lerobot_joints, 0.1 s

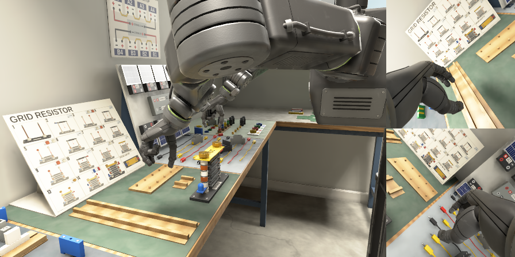R joints 107 64 -123 131 46 -56 75, 458 -205 164, 0 0 -100, 99 15 0, 26, tips 13 13 104, 12 65 105, 5 37 62, -8 34 56, -18 33 50. L joints 101 65 -119 134 41 -63 84, 450 214 158, 2 -2 -100, -100 1 -2, 40, tips 13 -13 105, 20 -66 106, 5 -65 105, -9 -34 55, -18 -32 50. Torso joints 748. Base. Camera 133 766 378, 38 -90 -22, -92 -38 -2
{"right_j1.pos": 106.8, "right_j2.pos": 63.8, "right_j3.pos": -123.1, "right_j4.pos": 131.4, "right_j5.pos": 45.7, "right_j6.pos": -56.0, "right_j7.pos": 75.0, "right_grip.pos": 32, "right_thumb_x.pos": 12.5, "right_thumb_y.pos": 12.6, "right_thumb_z.pos": 104.1, "right_index_x.pos": 12.2, "right_index_y.pos": 65.4, "right_index_z.pos": 105.2, "right_middle_x.pos": 5.1, "right_middle_y.pos": 36.7, "right_middle_z.pos": 62.2, "right_ring_x.pos": -8.1, "right_ring_y.pos": 33.9, "right_ring_z.pos": 55.6, "right_little_x.pos": -18.1, "right_little_y.pos": 32.8, "right_little_z.pos": 50.1, "left_j1.pos": 101.0, "left_j2.pos": 65.5, "left_j3.pos": -118.6, "left_j4.pos": 133.9, "left_j5.pos": 40.6, "left_j6.pos": -62.9, "left_j7.pos": 84.0, "left_grip.pos": 50, "left_thumb_x.pos": 12.6, "left_thumb_y.pos": -12.9, "left_thumb_z.pos": 104.7, "left_index_x.pos": 19.9, "left_index_y.pos": -65.8, "left_index_z.pos": 105.7, "left_middle_x.pos": 5.0, "left_middle_y.pos": -65.4, "left_middle_z.pos": 105.5, "left_ring_x.pos": -8.9, "left_ring_y.pos": -33.6, "left_ring_z.pos": 55.4, "left_little_x.pos": -18.3, "left_little_y.pos": -32.5, "left_little_z.pos": 50.0, "t1.pos": 747.9, "forward.pos": 0.0, "left.pos": 0.0, "turn_left.pos": 0.0}

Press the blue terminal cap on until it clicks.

{"right_j1.pos": 106.7, "right_j2.pos": 63.8, "right_j3.pos": -123.1, "right_j4.pos": 131.3, "right_j5.pos": 45.7, "right_j6.pos": -56.0, "right_j7.pos": 75.0, "right_grip.pos": 32, "right_thumb_x.pos": 12.6, "right_thumb_y.pos": 12.7, "right_thumb_z.pos": 104.1, "right_index_x.pos": 12.1, "right_index_y.pos": 65.4, "right_index_z.pos": 105.2, "right_middle_x.pos": 5.1, "right_middle_y.pos": 36.7, "right_middle_z.pos": 62.3, "right_ring_x.pos": -8.1, "right_ring_y.pos": 33.9, "right_ring_z.pos": 55.6, "right_little_x.pos": -18.0, "right_little_y.pos": 32.8, "right_little_z.pos": 50.2, "left_j1.pos": 101.9, "left_j2.pos": 66.3, "left_j3.pos": -118.5, "left_j4.pos": 133.5, "left_j5.pos": 41.6, "left_j6.pos": -63.1, "left_j7.pos": 82.0, "left_grip.pos": 50, "left_thumb_x.pos": 12.6, "left_thumb_y.pos": -12.9, "left_thumb_z.pos": 104.7, "left_index_x.pos": 19.9, "left_index_y.pos": -65.9, "left_index_z.pos": 106.0, "left_middle_x.pos": 5.0, "left_middle_y.pos": -65.4, "left_middle_z.pos": 105.4, "left_ring_x.pos": -8.9, "left_ring_y.pos": -33.6, "left_ring_z.pos": 55.4, "left_little_x.pos": -18.0, "left_little_y.pos": -32.3, "left_little_z.pos": 50.0, "t1.pos": 747.9, "forward.pos": 0.0, "left.pos": 0.1, "turn_left.pos": 0.0}
